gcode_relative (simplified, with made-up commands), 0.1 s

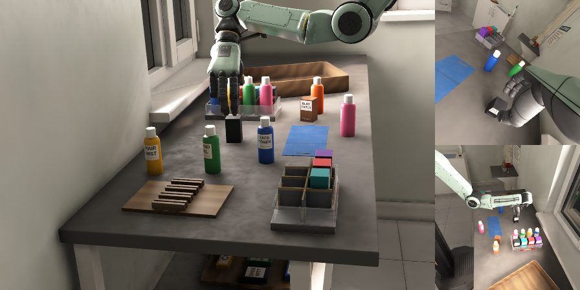R 614 -48 100, 0 0 -100, 4 100 0, 47, tips 19 23 149, 31 89 150, 9 89 150, -13 49 79. Base. Camera 393 1310 482, 18 -92 -34, -98 -17 -6

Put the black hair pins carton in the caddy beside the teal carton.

G91 G1 X0.0 Y0.0 Z0.0 A-0.1 B-0.1 C0.5 S46.5
